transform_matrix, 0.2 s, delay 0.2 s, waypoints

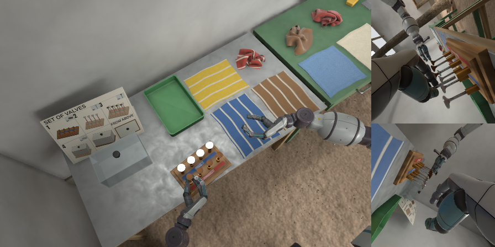R 798 -222 174, 88 47 -1, -47 88 0, 41, tips 21 27 153, 30 88 155, 6 89 154. L 744 164 137, 94 -35 -3, 35 94 -1, 3, tips 21 -45 153, 29 -68 154, 6 -69 154. Base. Camera 526 261 1268, 37 -20 -91, -58 -81 -6
right matrix: -0.008 -0.469 0.883 0.798 0.001 0.883 0.469 -0.222 -1.000 0.004 -0.007 0.174; gripper: 0.041; thumb: 0.021 0.027 0.153; index: 0.030 0.088 0.155; middle: 0.006 0.089 0.154
left matrix: -0.032 0.352 0.936 0.744 0.003 0.936 -0.352 0.164 -0.999 -0.008 -0.031 0.137; gripper: 0.003; thumb: 0.021 -0.045 0.153; index: 0.029 -0.068 0.154; middle: 0.006 -0.069 0.154
base: 0.000 0.000 0.000

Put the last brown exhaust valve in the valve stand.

right matrix: -0.007 -0.469 0.883 0.798 0.001 0.883 0.469 -0.222 -1.000 0.004 -0.006 0.174; index: 0.030 0.089 0.154
left matrix: -0.035 0.349 0.936 0.744 0.004 0.937 -0.350 0.164 -0.999 -0.009 -0.034 0.133; gripper: 0.000; thumb: 0.022 -0.058 0.149; index: 0.029 -0.059 0.151; middle: 0.006 -0.064 0.152
